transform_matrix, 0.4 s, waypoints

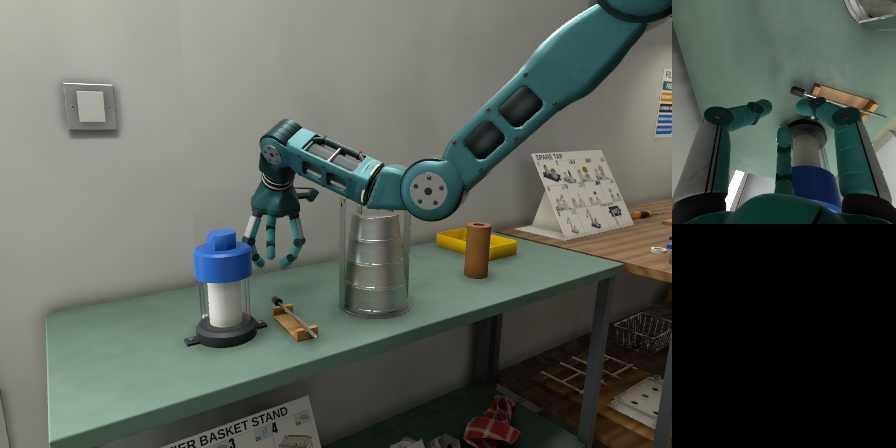R 636 -55 105, 11 -1 -99, -61 79 -8, 35, tips 0 -25 152, 22 13 152, -23 13 152. Base. Camera 162 677 363, 41 -89 -22, -91 -42 0
matrix: -0.784 -0.610 0.115 0.636 -0.615 0.788 -0.012 -0.055 -0.083 -0.080 -0.993 0.105; gripper: 0.035; thumb: 0.000 -0.025 0.152; index: 0.022 0.013 0.152; middle: -0.023 0.013 0.152
base: 0.000 0.000 0.000

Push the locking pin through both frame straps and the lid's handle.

matrix: -0.600 -0.800 -0.002 0.623 -0.800 0.600 -0.002 -0.053 0.003 0.001 -1.000 0.053; index: 0.022 0.012 0.153
